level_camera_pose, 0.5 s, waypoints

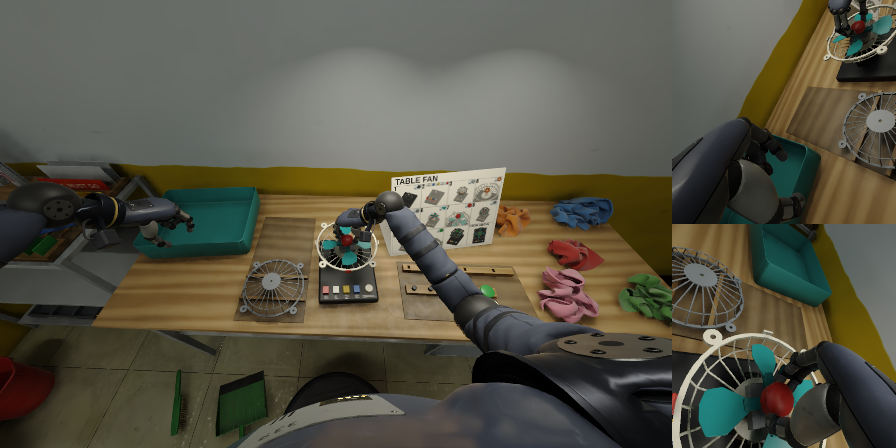R 38 604 435, 1 100 0, -88 1 48, 30, tips 15 24 124, 24 69 125, 6 68 125, -10 43 56, -22 42 51. L -392 447 332, -7 100 5, -58 0 -82, 26, tips 15 -19 124, 15 -76 125, 6 -44 74, -10 -40 66, -21 -39 60. Camera 751, 0 77 64, 100 0 0
R510651359501600500412501548030t500500500i500500500m500500500r500500500l500500500 L402612333493600505442500418026t500500500i500500500m500500500r500500500l500500500

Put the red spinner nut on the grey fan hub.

R510651359502600498494502600016t502524493i498485496m500489496l501499500 L402612333493600505442500418027
